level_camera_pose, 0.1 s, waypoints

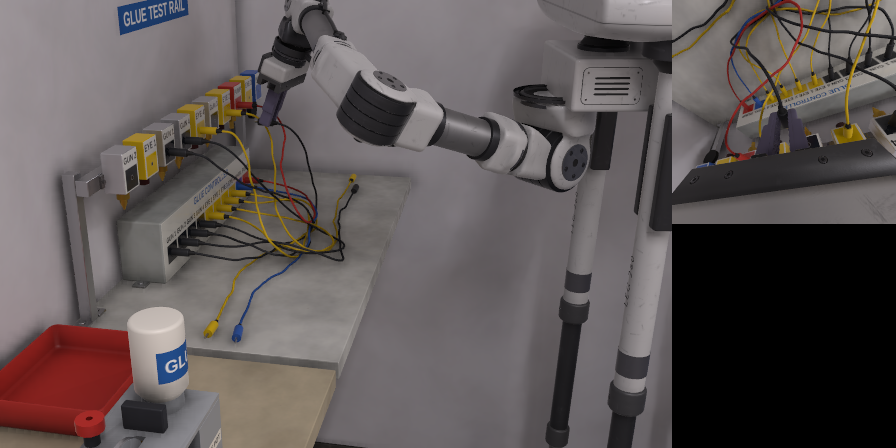R -129 350 1477, -34 93 15, -38 0 -93, 13. Base. Camera 573, 0 36 93, 100 1 0
R468587619466593515462500407013 B500500500

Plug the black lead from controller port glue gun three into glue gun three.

R456588619463593508479500402000
